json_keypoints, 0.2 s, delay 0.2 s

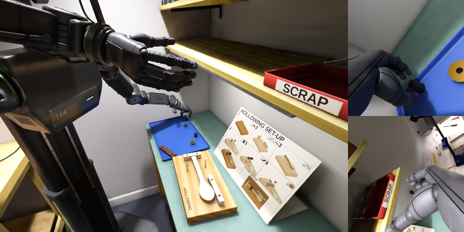R 515 -79 646, 74 65 -16, 59 -75 -30, 81, tips 13 -10 103, 18 89 104, 3 90 105, -11 90 102, -24 88 86. L 255 713 39, -1 20 -98, -82 -56 -11, 34, tips 13 -15 105, 20 -62 106, 5 -62 106, -8 -34 56, -18 -33 50. Base. Camera 619 -371 703, -34 80 -49, 93 35 -8
{"right": {"points": [425.8, -156.9, 665.1, 485.2, -41.2, 660.6, 544.7, -116.6, 630.9], "thumb": [12.5, -10.4, 103.3], "index": [17.8, 89.0, 104.3], "middle": [3.3, 89.6, 105.3], "ring": [-10.6, 89.9, 102.2], "little": [-23.6, 87.9, 85.8]}, "left": {"points": [256.4, 688.7, 156.5, 232.8, 697.6, 36.1, 277.5, 728.0, 41.8], "thumb": [12.8, -15.0, 104.9], "index": [19.8, -62.0, 105.7], "middle": [4.9, -62.0, 105.6], "ring": [-8.3, -34.1, 55.5], "little": [-17.5, -33.2, 50.0]}, "base": [0.0, 0.0, 0.000]}

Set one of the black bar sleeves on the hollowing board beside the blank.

{"right": {"points": [425.8, -156.9, 664.8, 485.2, -41.2, 660.6, 544.8, -116.7, 630.8]}, "left": {"points": [256.6, 688.7, 144.6, 239.7, 702.3, 25.0, 270.6, 723.3, 29.0], "thumb": [12.9, -22.9, 104.9], "index": [19.8, -51.2, 105.8], "middle": [4.9, -52.6, 105.7], "little": [-17.3, -33.3, 50.1]}, "base": [-0.1, 0.1, 0.000]}
